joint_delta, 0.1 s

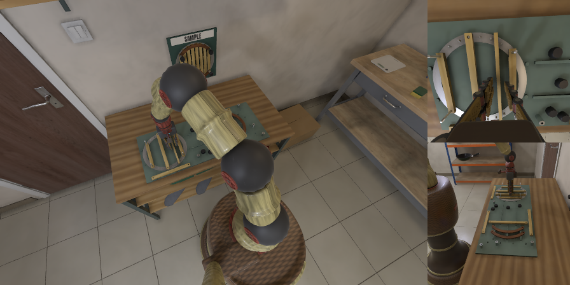R joints -17 31 31 85 0 32 18, 607 172 49, 1 0 -100, -3 -100 0, 28. Torso joints 243. Camera 40 165 938, 46 -21 -86, -41 -91 0

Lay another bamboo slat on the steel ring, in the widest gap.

R499506502498499495501500
